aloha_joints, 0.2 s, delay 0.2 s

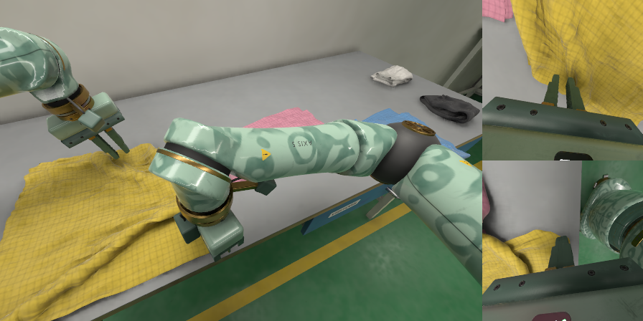R joints 99 3 -80 115 -141 127 121, 382 48 158, -2 2 -100, -83 -56 0, 0. L joints 120 59 -96 104 126 -98 112, 575 284 191, 11 -13 -99, -59 79 -17, 15. Torso joints 125. Base. Head 0 48. Camera 252 0 515, 67 0 -74, 0 -100 0
[2.086, 1.030, -1.670, 1.822, 2.192, -1.704, 1.955, 0.13, 1.728, 0.058, -1.404, 2.003, -2.470, 2.216, 2.109, 0.00, 0.125, 0.000, 0.000, 0.000, 0.000, 0.839]

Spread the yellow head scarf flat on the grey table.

[2.108, 0.867, -1.709, 1.729, 2.190, -1.742, 2.096, 0.09, 1.725, 0.060, -1.406, 2.004, -2.468, 2.216, 2.109, 0.00, 0.125, 0.000, 0.000, 0.000, 0.000, 0.838]
